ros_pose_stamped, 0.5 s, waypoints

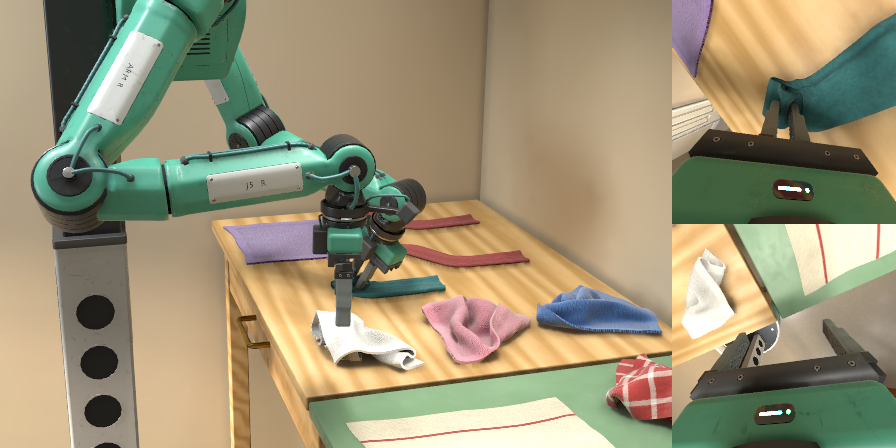R 223 -458 309, -2 1 -100, -25 -97 0, 110. L 378 -4 166, -29 41 -86, 49 -71 -50, 15. Base. Camera -136 -1748 846, 25 92 -30, 97 -26 0
right_pose: {position: {x: 0.2228, y: -0.4579, z: 0.3094}, orientation: {x: -0.992, y: 0.127, z: 0.012, w: 0.001}}
right_gripper: {position: 0.1100}
left_pose: {position: {x: 0.3783, y: -0.0038, z: 0.1660}, orientation: {x: -0.921, y: -0.290, z: 0.080, w: 0.248}}
left_gripper: {position: 0.0154}
base: {forward: 0.0000, left: 0.0000, turn_left: 0.000}

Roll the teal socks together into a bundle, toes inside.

right_pose: {position: {x: 0.2231, y: -0.4580, z: 0.3093}, orientation: {x: -0.992, y: 0.127, z: 0.012, w: 0.001}}
left_pose: {position: {x: 0.3842, y: -0.0111, z: 0.1825}, orientation: {x: -0.922, y: -0.290, z: 0.079, w: 0.244}}
left_gripper: {position: 0.0449}
base: {forward: 0.0001, left: -0.0001, turn_left: 0.000}
